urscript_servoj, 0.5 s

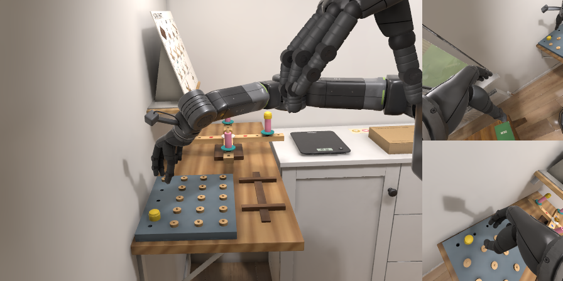R joints 95 15 -89 60 -128 87 -76, 688 -142 130, 18 13 -98, 58 -81 0, 38, tips 15 20 124, 24 73 125, 6 73 126, -10 40 66, -21 39 60. L joints 11 127 32 102 120 -80 30, 367 331 442, 0 0 -100, -100 0 0, 96, tips 15 12 123, 21 -106 124, 4 -106 125, -13 -107 122, -28 -104 102. Torso joints 263. Base. Camera 472 685 526, 10 -93 -34, -100 -8 -5
servoj([1.6567, 0.2661, -1.5510, 1.0454, -2.2389, 1.5175, -1.3284]) # right
rq_move(154) # right
set_thumb([0.015, 0.020, 0.124]) # right
set_index([0.024, 0.073, 0.125]) # right
set_middle([0.006, 0.073, 0.126]) # right
set_ring([-0.010, 0.040, 0.066]) # right
set_little([-0.021, 0.039, 0.060]) # right
servoj([0.1845, 2.2240, 0.5622, 1.7875, 2.1011, -1.4007, 0.5175]) # left
rq_move(0) # left
set_thumb([0.015, 0.012, 0.123]) # left
set_index([0.021, -0.106, 0.124]) # left
set_middle([0.004, -0.106, 0.125]) # left
set_ring([-0.013, -0.107, 0.122]) # left
set_little([-0.028, -0.104, 0.102]) # left
set_torso([0.263])
set_base([0.000, 0.000, 0.0000])

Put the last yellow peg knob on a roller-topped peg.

servoj([1.5695, 0.0787, -1.5864, 0.7622, -2.2808, 1.3761, -1.3222]) # right
rq_move(155) # right
set_ring([-0.010, 0.040, 0.065]) # right
servoj([0.1849, 2.2256, 0.5635, 1.7886, 2.1029, -1.4009, 0.5196]) # left
set_base([0.000, 0.000, 0.0002])
